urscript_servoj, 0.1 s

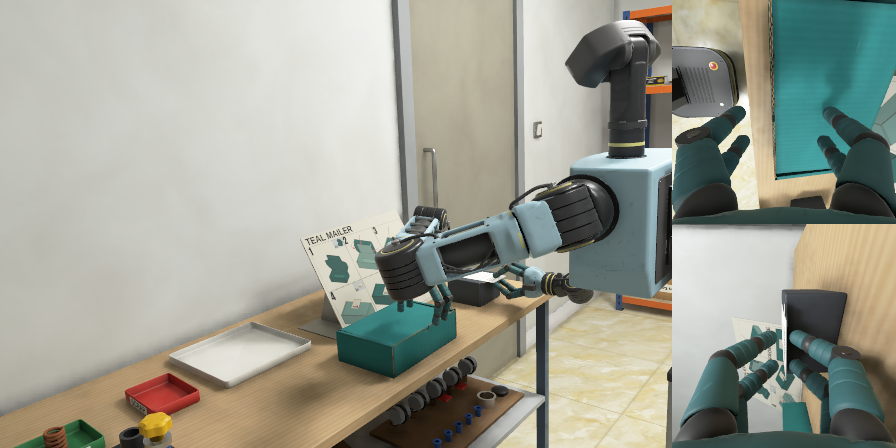R joints 12 71 -68 112 -70 -59 -47, 481 -319 77, 100 0 -5, -5 0 -100, 12, tips 18 -14 131, 19 14 131, -19 14 131, -19 -14 130. L joints 68 34 -77 106 -115 92 70, 465 94 115, 14 0 -99, 99 2 14, 80, tips 19 48 131, 19 -48 131, -19 -48 131, -19 47 131. Torso joints 710. Base. Camera -299 1152 607, 68 -70 -20, -73 -68 -7
servoj([0.2028, 1.2424, -1.1800, 1.9521, -1.2220, -1.0350, -0.8285]) # right
rq_move(227) # right
set_thumb([0.018, -0.014, 0.131]) # right
set_index([0.019, 0.014, 0.131]) # right
set_middle([-0.019, 0.014, 0.131]) # right
set_ring([-0.019, -0.014, 0.130]) # right
servoj([1.1889, 0.5987, -1.3392, 1.8521, -2.0037, 1.6140, 1.2165]) # left
rq_move(73) # left
set_thumb([0.019, 0.048, 0.131]) # left
set_index([0.019, -0.048, 0.131]) # left
set_middle([-0.019, -0.048, 0.131]) # left
set_ring([-0.019, 0.047, 0.131]) # left
set_torso([0.710])
set_base([0.000, 0.000, 0.0000])

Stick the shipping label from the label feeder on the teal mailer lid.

servoj([0.2131, 1.2195, -1.1742, 1.9245, -1.2285, -1.0278, -0.8242]) # right
rq_move(231) # right
set_thumb([0.018, -0.014, 0.132]) # right
set_index([0.019, 0.015, 0.132]) # right
set_middle([-0.019, 0.015, 0.132]) # right
set_ring([-0.019, -0.015, 0.131]) # right
rq_move(71) # left
set_ring([-0.019, 0.048, 0.131]) # left
set_base([0.000, 0.000, 0.0002])
